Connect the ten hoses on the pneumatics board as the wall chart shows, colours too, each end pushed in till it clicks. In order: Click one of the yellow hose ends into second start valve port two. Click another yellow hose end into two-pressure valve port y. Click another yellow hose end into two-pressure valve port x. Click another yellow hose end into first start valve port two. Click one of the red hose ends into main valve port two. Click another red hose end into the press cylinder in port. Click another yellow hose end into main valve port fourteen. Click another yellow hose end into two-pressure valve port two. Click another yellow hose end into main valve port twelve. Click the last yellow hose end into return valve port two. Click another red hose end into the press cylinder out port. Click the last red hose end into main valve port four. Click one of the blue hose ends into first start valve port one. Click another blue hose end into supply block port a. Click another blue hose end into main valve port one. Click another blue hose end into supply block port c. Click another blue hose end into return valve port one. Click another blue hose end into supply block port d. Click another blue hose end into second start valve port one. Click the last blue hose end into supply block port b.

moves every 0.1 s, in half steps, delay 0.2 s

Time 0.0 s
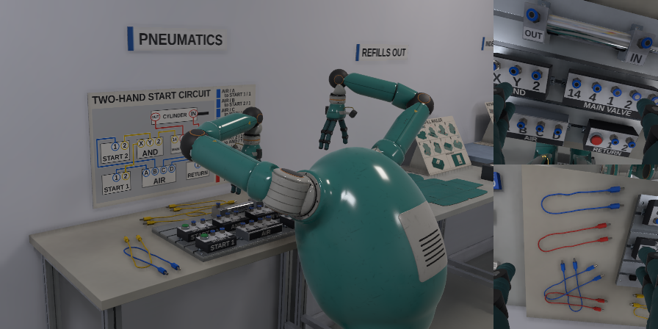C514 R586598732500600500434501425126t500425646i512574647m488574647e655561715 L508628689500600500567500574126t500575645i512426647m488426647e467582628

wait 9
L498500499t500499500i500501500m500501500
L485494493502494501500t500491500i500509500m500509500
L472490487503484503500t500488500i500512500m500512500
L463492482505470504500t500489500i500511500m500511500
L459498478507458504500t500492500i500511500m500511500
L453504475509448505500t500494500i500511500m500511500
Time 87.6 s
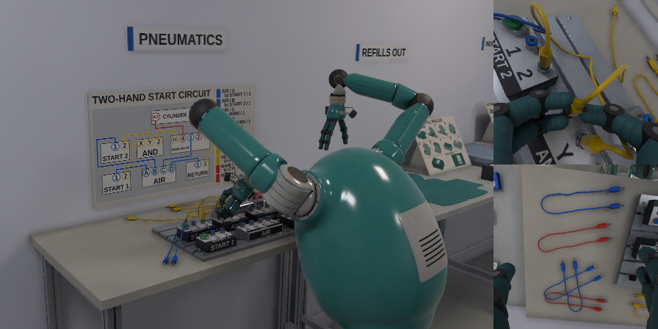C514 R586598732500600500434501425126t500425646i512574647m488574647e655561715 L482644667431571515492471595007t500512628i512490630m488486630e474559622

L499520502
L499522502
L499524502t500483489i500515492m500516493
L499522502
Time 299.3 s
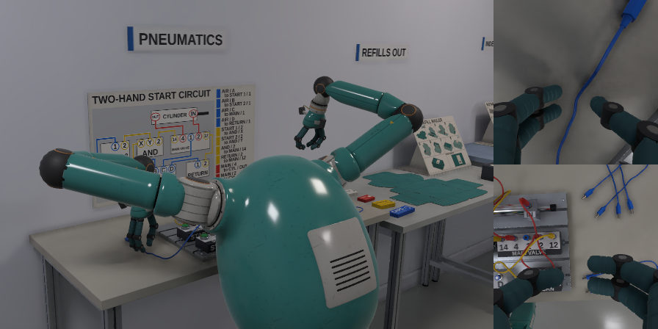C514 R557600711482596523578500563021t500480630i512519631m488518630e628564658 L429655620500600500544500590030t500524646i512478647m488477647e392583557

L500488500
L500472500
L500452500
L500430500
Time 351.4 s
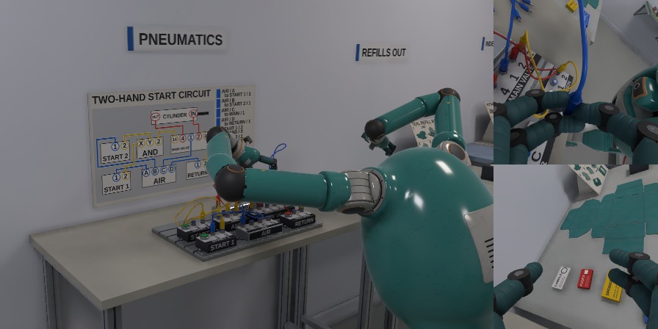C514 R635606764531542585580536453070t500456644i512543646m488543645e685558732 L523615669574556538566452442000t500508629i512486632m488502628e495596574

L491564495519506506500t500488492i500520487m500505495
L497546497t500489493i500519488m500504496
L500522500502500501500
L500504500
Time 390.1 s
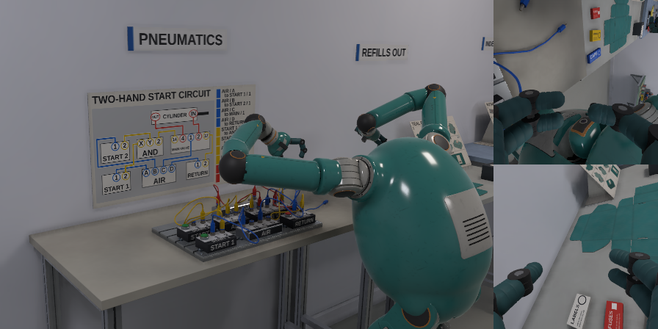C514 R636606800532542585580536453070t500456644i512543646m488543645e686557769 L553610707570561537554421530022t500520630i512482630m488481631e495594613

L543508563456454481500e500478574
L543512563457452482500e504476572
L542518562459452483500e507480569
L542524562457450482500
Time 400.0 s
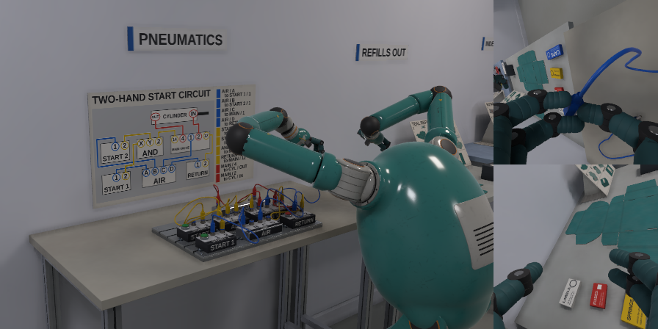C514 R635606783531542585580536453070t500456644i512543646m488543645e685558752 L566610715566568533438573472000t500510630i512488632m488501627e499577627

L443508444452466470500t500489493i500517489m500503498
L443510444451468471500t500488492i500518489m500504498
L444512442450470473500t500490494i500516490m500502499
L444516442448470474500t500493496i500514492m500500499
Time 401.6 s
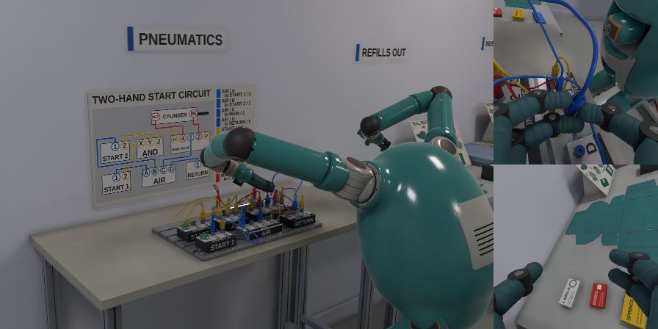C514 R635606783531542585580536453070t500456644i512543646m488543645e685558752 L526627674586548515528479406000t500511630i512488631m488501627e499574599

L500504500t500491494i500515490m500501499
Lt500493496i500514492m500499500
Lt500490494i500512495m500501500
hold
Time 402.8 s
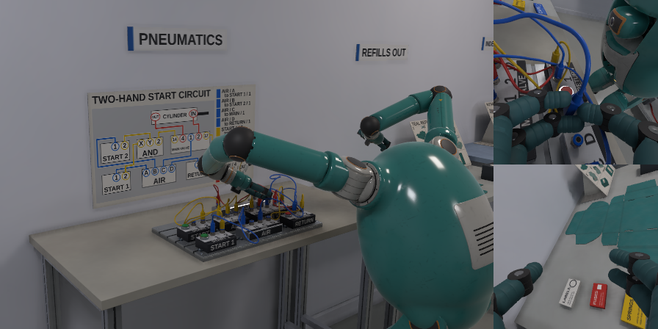C514 R635606783531542585580536453070t500456644i512543646m488543645e685557752 L524632673587548515529475408000t500510630i512488632m488501627e499575600

hold
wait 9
L499504486500500497500
L498510475498498493500
L496516471
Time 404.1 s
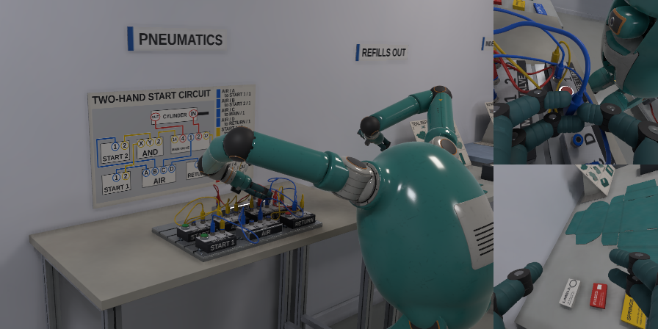C514 R635606783531542585580536453070t500456644i512543646m488543645e685557752 L524632672587548515529475408000t500510630i512488632m488501627e499575600

L498520472498500496500
L498522480
L499522489
L500520494
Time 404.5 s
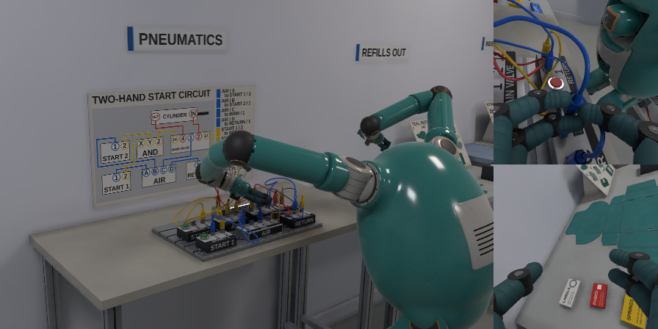C514 R635606783531542585580536453070t500456644i512543646m488543645e685557752 L524636666588544515529473408000t500510630i512488632m488501627e499577596

L500520497
L497516500
L497514500
L500512500
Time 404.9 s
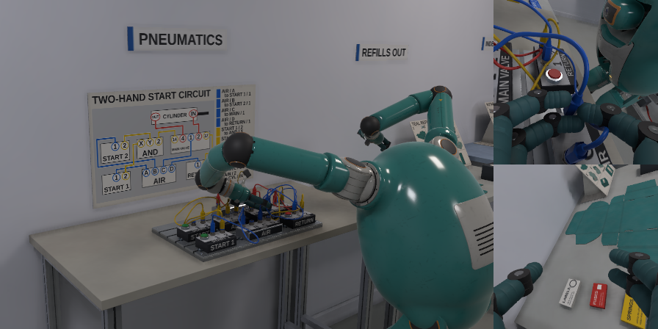C514 R635606783531542585580536453070t500456644i512543646m488543645e685557752 L524640665588544515529473408000t500510630i512488632m488501627e498578596

L500512500
L500512500t500489492i500514493
L498514499t500487491i500515492m500504498
L498512499t500485489i500517490m500505496
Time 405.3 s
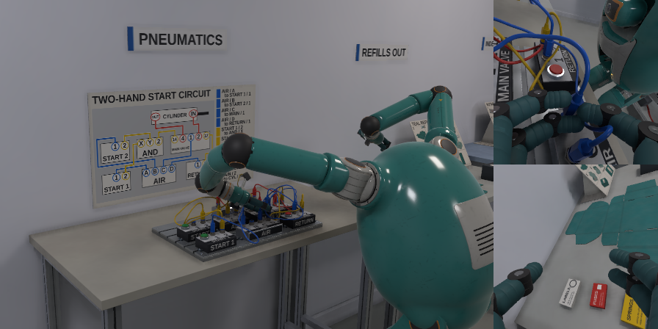C514 R636606783531542585580536453070t500456644i512543646m488543645e685557752 L524642666588544515529473408000t500510630i512488632m488501627e498579598

Lt500483487i500519489m500507495
Lt500482486i500520488m500508494
Lt500480484i500522487m500509494
hold
L498510499
L498512499
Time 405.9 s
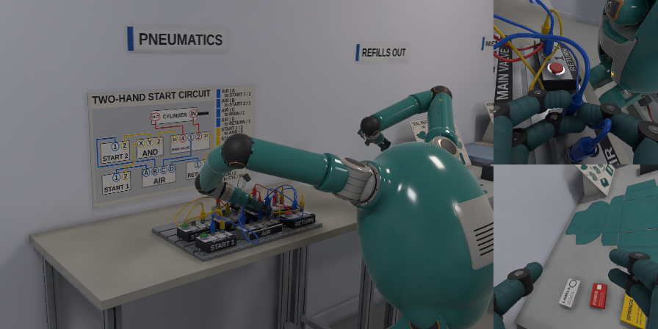C514 R636606783531542585580536453070t500456644i512543646m488543645e685557752 L524643665588544515529473408000t500510630i512488632m488503627e498579598

L498516499
L498522499
L498528499
L498528499
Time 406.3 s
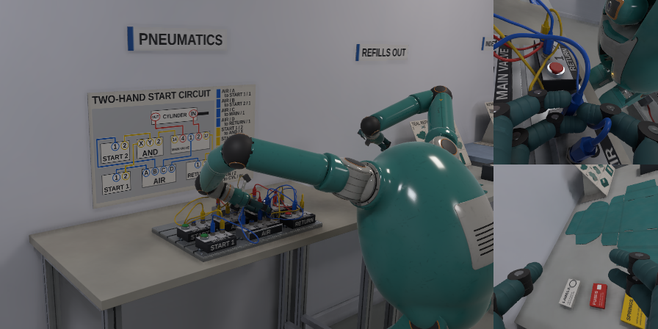C514 R636606783531542585580536453070t500456644i512543646m488543645e685557752 L524644665589544515528473408000t500510630i512488632m488503627e498579598

L497526497
hold
L498520499
hold
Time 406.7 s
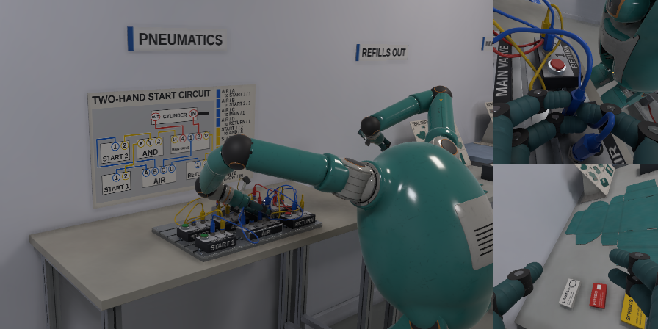C514 R636607783531542585580536453070t500456644i512543646m488543645e685557752 L524645666589544515528474408000t500510630i512488632m488504627e497580599

hold
L498520499
L498522499
L498524499
L498526499
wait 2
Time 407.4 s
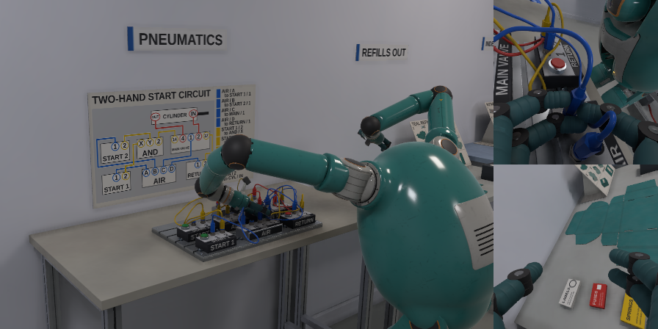C514 R636606782531542585580536453070t500456644i512543646m488543645e685557752 L524646666589544515528474408000t500510630i512488632m488504627e497580599

hold
hold
L501506498
L501500498
L500498500
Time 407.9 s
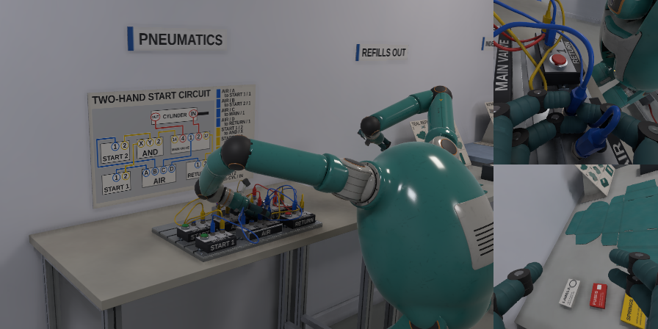C514 R636606783531542585580536453070t500456644i512543646m488543645e685557752 L524647666589544515529474408000t500510630i512488632m488504627e497581600

hold
Lt500483487i500520489m500506495
Lt500486490i500517491m500503497
R497502500t500503496i500496494m500496494 Lt500488492i500516492m500501498
R481510492493500502500t500508491i500488485m500488485 Lt500493494i500511494m500496500
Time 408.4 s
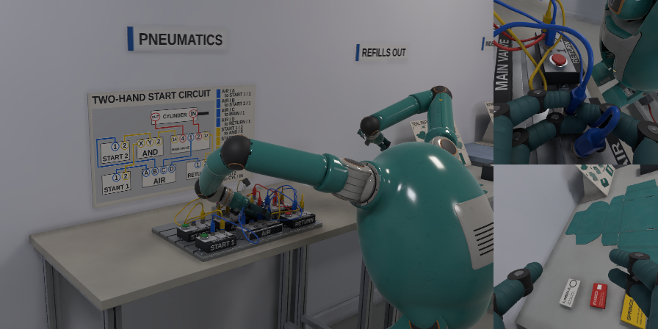C514 R635606783531542585580536453070t500456644i512543646m488543645e685558752 L524647665588544515529473408000t500509630i512488633m488503627e497580599

R462516483486500504500t500511486m500489487 L500498500t500503499i500501497m500486503
R447522479475500508500t500510489i500490492m500490492 L498494499t500509500i500495498m500484503
R437526475463498513500t500507493i500490497m500490497 L494486498t500511500i500494498m500484503
R428530470454498516500i500489499m500489499 L486466498t500510500i500494499m500483503
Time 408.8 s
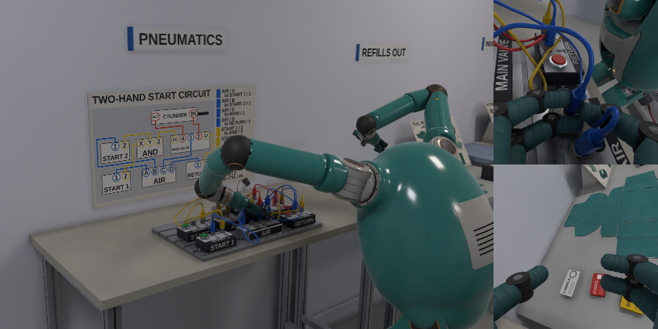C514 R631608781530546583580535451050t500464636i512532633m488532633e681556752 L524647665588544515529473408000t500510630i512487632m488500627e497580599

R419532468450498518500t500503500i500494500m500494500 L474444496t500506499i500497500m500490501
R415536467446496520500t500505501i500495500m500495500e465500504 L464426493504502501500t500504499m500496501e510478485
R415536467446496520500t500507501 L461422490510506506500t500501499
R412538467443496520500t500505500 L472436489525516516500m500501500
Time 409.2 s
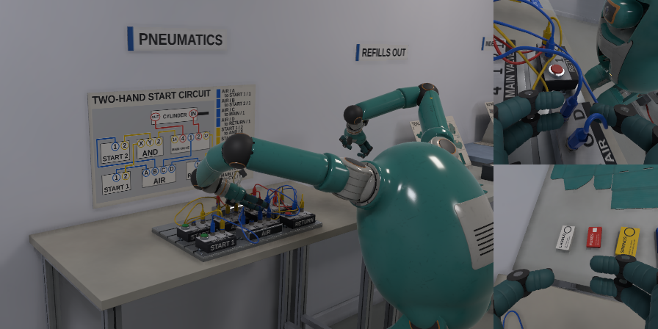C514 R613616773522576561577526441032t500472629i512521631m488521631e673555753 L520638665588545515529473408025t500523630i512481631m488480630e498579597

R409542467442496522500t500504500 L488458487540526527500t500498500
R409544467442496522500t500500499i500499499 L493472486546532532500t500497501
R409544467441496523500t500504497i500496498m500496498e458540519 L493478486546534532500
R411546469441496523500t500501499i500499499m500499499e458546519 L492482485545536530500t500498500
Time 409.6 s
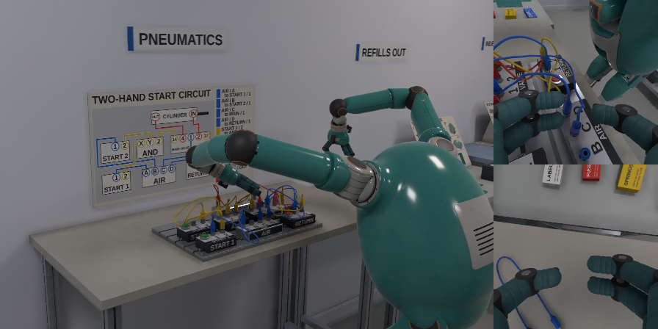C514 R593625765507597524575511435023t500478630i512519631m488518631e664559755 L514625662583554514518499402024t500522629i512481631m488481631e501575591

R411548469442496522500t500504499i500497499m500497499e453558521 L493482484543538529500
R412550467444498523500t500501501i500502501m500502501e452572522 L493482484542538531500
R412554467444498523500t500500501e446584520 L493482484539540531500
R412558467444496523500e442600516 L493482484537544531500e505500488
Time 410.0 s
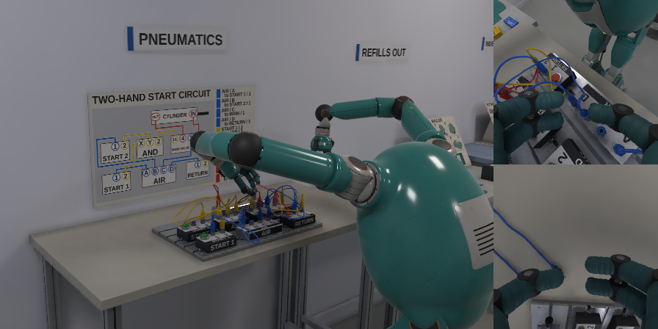C514 R573635757491598481577495436018t500481628i512516629m488516629e654569760 L512621659573567514487533406022t500520629i512481631m488481631e503575585

R417558468446496523500e441622510 L492482485535546530500
R434554475463498516500e452608501 L491484482535546530500
R456548481481500507500e463580494 L491484482532548530500
R476526488492500503500 L493484481529550530500
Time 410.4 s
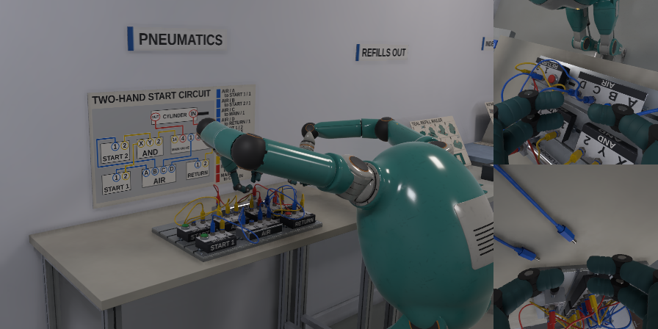C514 R554646750477580444580483442020t500480629i512518630m488518630e641590763 L510618655560579513450550429022t500520629i512481631m488481631e505575580

L493484484527550531500
L493484484525552529500
L491484482522554529500
L491484482521554528500
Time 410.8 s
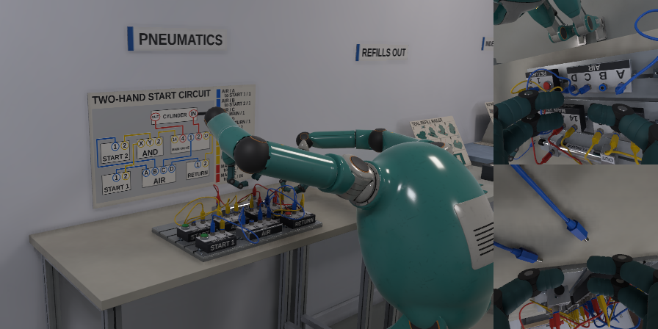C514 R550651747476576440580481444021t500480629i512518630m488518630e636601762 L508615651545589511418546465022t500520629i512481631m488481631e506576575

L491484482518556528500
L491486482515558529500
L494486482514558527500
L491486482511558528500
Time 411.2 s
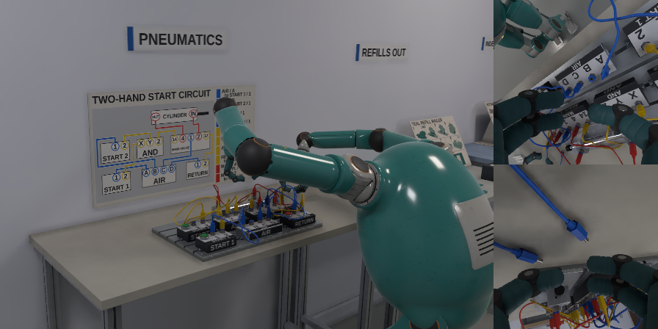C514 R550651747476576440580481443021t500480629i512518630m488518630e636601762 L506611647529595510405529509022t500520629i512481631m488481631e508577573

L491486482508558528500
L491486482505558528500
L493486481504560527500
L493486481499560526500
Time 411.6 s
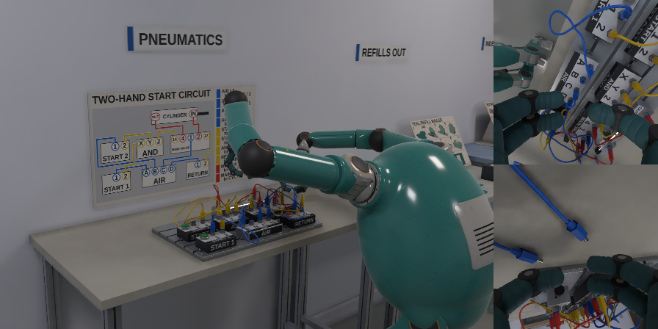C514 R550651748476576440580481443021t500480629i512518630m488518630e636601762 L504608643513599508414507551022t500520629i512481631m488481631e509578570

L491486482496560526500
L491486482495560525500
L491486482494560526500
L491488482489558525500
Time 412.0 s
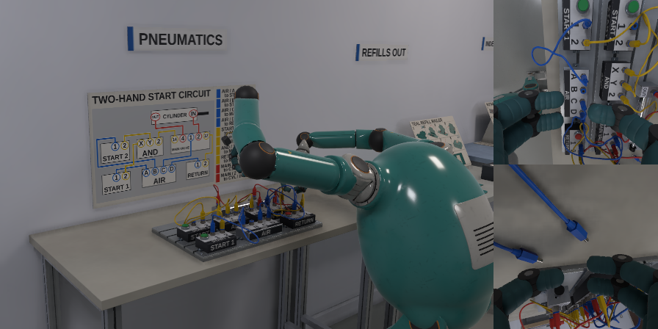C514 R550651748476576440580481443021t500480629i512518630m488518630e636601762 L501605639496600505446493584022t500520629i512481631m488481631e510578568

L493488484488556524500
L495490485487552521500
L493490484487544518500
L491488482490530512500
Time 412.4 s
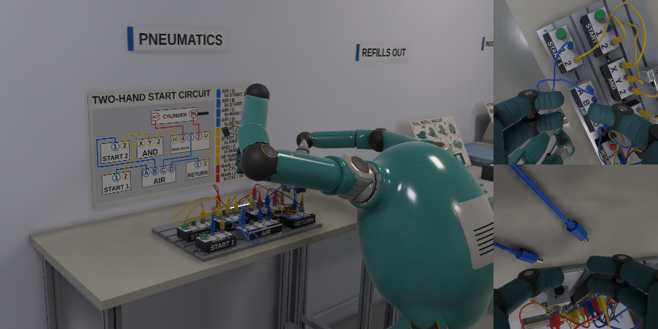C514 R550651748476576440580481443021t500480629i512518630m488518630e636601762 L499602635479598503486494599022t500520629i512481631m488481631e511579567

L490488484495518506500
L493494489497508503500
hold
L500500500
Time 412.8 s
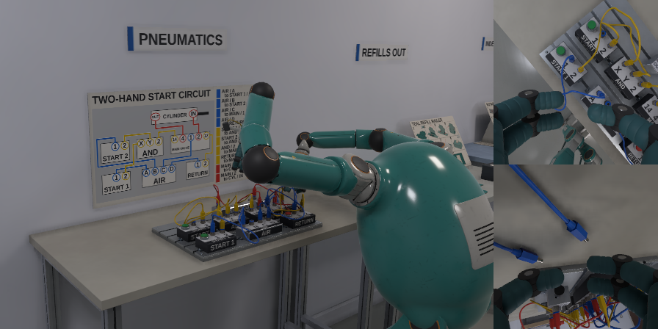C514 R550651748476576440580481443021t500480629i512518630m488518630e636601762 L497600632472596503507499600022t500520629i512481631m488481631e512580565

hold
R500502500
R504512498502492501500
R510524498502482501500
R510530498500478500500e479532490
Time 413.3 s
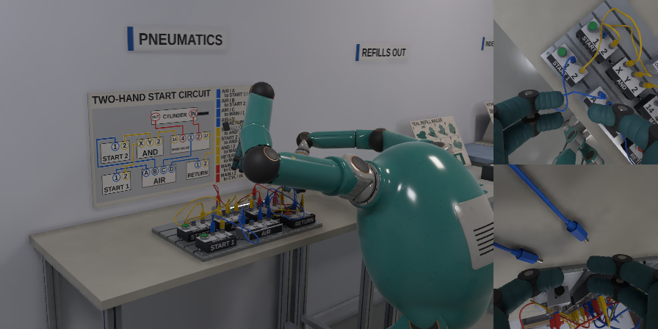C514 R550651748476576440581481444021t500480629i512518630m488518630e636601762 L497600632472596502507500600022t500520629i512481631m488481631e512580565

R510530498501478498500e479532490
R507528498501486498500
R501526498
R500520500
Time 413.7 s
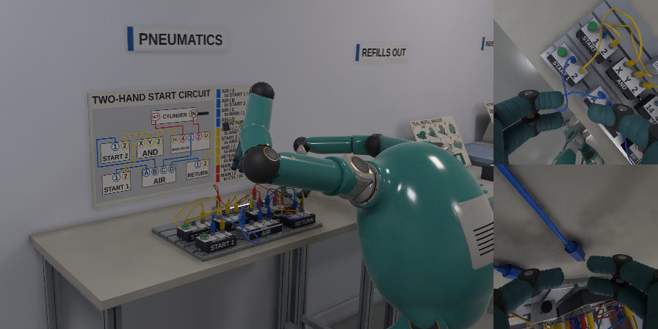C514 R553657747485577437588482457021t500480629i512518630m488518630e632606760 L497600632472596502507500600022t500520629i512481631m488481631e512580565

R500518500
hold
hold
Rt500505500i500496500m500496500
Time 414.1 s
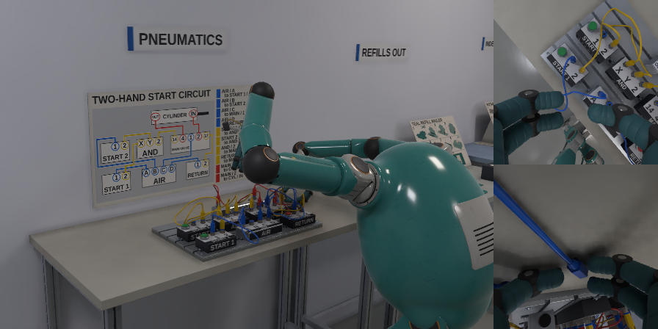C514 R553661747486577437589481457021t500480629i512519630m488518630e631609760 L497600632472596502507500600022t500520629i512481631m488481631e512580565

Rm500495500
Rt500505500m500495500
R500502500t500503500i500496500m500495500
Rt500503500i500496501m500495500
Ri500496501m500495500
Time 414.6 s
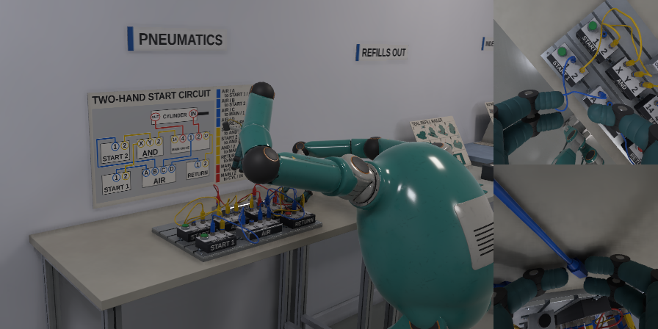C514 R553661747486577437589481457013t500485629i512516630m488514630e631609760 L497600632472596502507500600022t500520629i512481631m488481631e512580565

Rt500503500i500496501m500495500
Rt500503500i500495500m500495500
Rt500499500i500500501m500498500
Rt500505496i500494497m500496497
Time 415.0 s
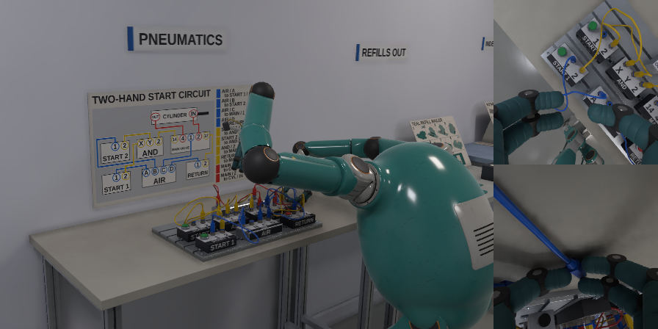C514 R553661747486577437589481457006t500488629i512513630m488508631e631609760 L497600632472596502507500600022t500520629i512481631m488481631e512580565

Rt500512491i500489494m500491494
Rt500517487i500484491m500487491
Rt500516488i500484490m500491494
Rt500516489i500481490m500492496
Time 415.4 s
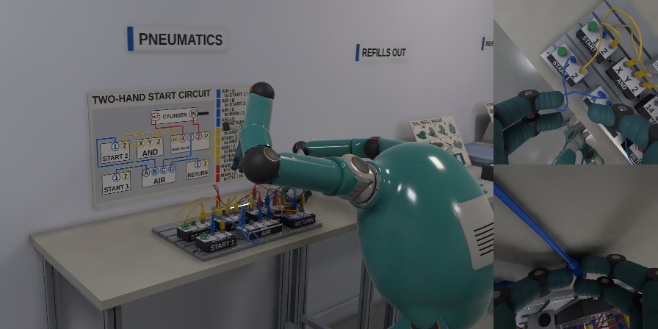C514 R553661747486577437589481457001t500489628i512513630m488503628e631609760 L497600632472596502507500600022t500520629i512481631m488481631e512580565

Rt500516489
Rm500492495
Rt500517488i500480489m500492494
hold
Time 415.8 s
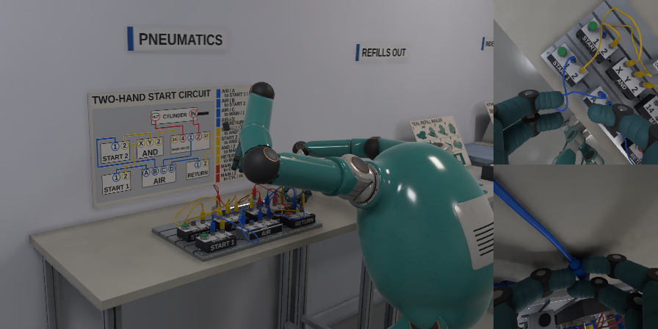C514 R553661747486577437589482457000t500491628i512514630m488499627e631609760 L497600632472596502507500600022t500520629i512481631m488481631e512580565

hold
R500498500
R500492500
R500480500t500516489m500492494
